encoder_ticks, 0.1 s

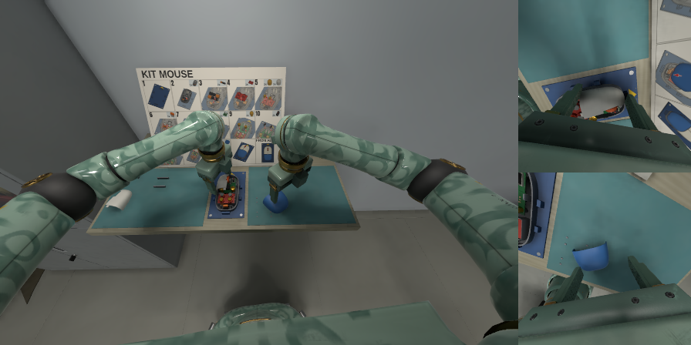R joints 70 31 -68 112 116 -131 90, 438 -117 57, 0 0 -100, 52 -85 1, 82. L joints 76 20 -74 88 107 -118 163, 515 80 31, 0 0 -100, 87 -50 0, 78. Torso joints 280. Base. Head -6 51. Camera 166 -8 487, 63 -7 -77, -11 -99 0
2848,2401,1271,3325,3364,557,3073,82,2910,2281,1209,3051,3266,701,3904,78,280,0,0,2048,1979,2625

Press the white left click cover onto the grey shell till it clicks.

2848,2401,1272,3324,3364,557,3072,82,2907,2280,1210,3048,3261,704,3900,68,279,0,0,2048,1978,2625
